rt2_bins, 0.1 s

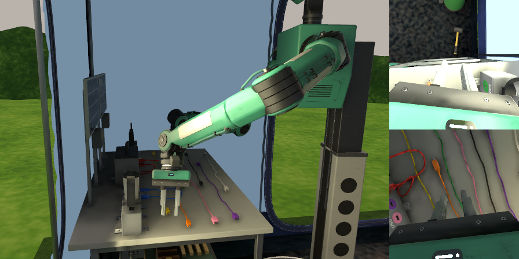R 589 -79 92, 3 -37 -93, -100 -3 -2, 28. L 570 448 85, 1 37 -93, 100 -1 0, 28. Base. Camera 485 1308 509, 2 -98 -20, -100 -2 2

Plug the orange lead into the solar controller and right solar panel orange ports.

0 127 127 128 128 128 128 191 128 128 128 128 128 128 191 128 128 128
